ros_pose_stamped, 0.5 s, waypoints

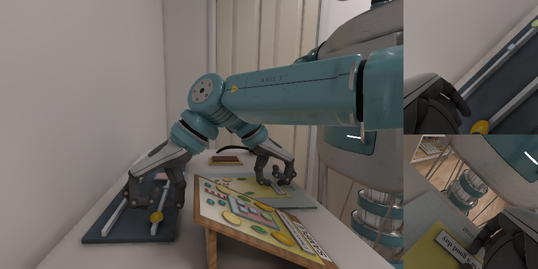R 351 61 4, 0 0 -100, -100 1 0, 7, tips 17 31 107, 18 61 108, 6 45 63. L 625 216 32, 0 0 -100, -100 1 0, 15, tips 17 -26 107, 17 -67 108, 6 -43 74. Base. Camera 554 576 234, -3 -98 -17, -100 3 -1
right_pose: {position: {x: 0.3512, y: 0.0609, z: 0.0039}, orientation: {x: -0.704, y: 0.711, z: 0.000, w: 0.000}}
right_gripper: {position: 0.0073}
right_thumb: {thumb_x: 0.0173, thumb_y: 0.0306, thumb_z: 0.1071}
right_index: {index_x: 0.0178, index_y: 0.0613, index_z: 0.1083}
right_middle: {middle_x: 0.0062, middle_y: 0.0445, middle_z: 0.0628}
left_pose: {position: {x: 0.6253, y: 0.2160, z: 0.0321}, orientation: {x: -0.703, y: 0.711, z: 0.000, w: 0.001}}
left_gripper: {position: 0.0146}
left_thumb: {thumb_x: 0.0175, thumb_y: -0.0259, thumb_z: 0.1067}
left_index: {index_x: 0.0174, index_y: -0.0675, index_z: 0.1079}
left_middle: {middle_x: 0.0060, middle_y: -0.0435, middle_z: 0.0743}
base: {forward: 0.0000, left: 0.0000, turn_left: 0.000}

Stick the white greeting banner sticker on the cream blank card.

right_pose: {position: {x: 0.3676, y: 0.0611, z: 0.0066}, orientation: {x: -0.703, y: 0.710, z: -0.019, w: 0.022}}
right_gripper: {position: 0.0101}
right_thumb: {thumb_x: 0.0173, thumb_y: 0.0281, thumb_z: 0.1070}
right_index: {index_x: 0.0178, index_y: 0.0638, index_z: 0.1084}
right_middle: {middle_x: 0.0062, middle_y: 0.0433, middle_z: 0.0708}
left_pose: {position: {x: 0.6253, y: 0.2160, z: 0.0259}, orientation: {x: -0.703, y: 0.711, z: 0.000, w: 0.001}}
left_gripper: {position: 0.0147}
left_thumb: {thumb_x: 0.0175, thumb_y: -0.0258, thumb_z: 0.1067}
left_middle: {middle_x: 0.0060, middle_y: -0.0436, middle_z: 0.0745}
base: {forward: 0.0000, left: 0.0001, turn_left: 0.000}
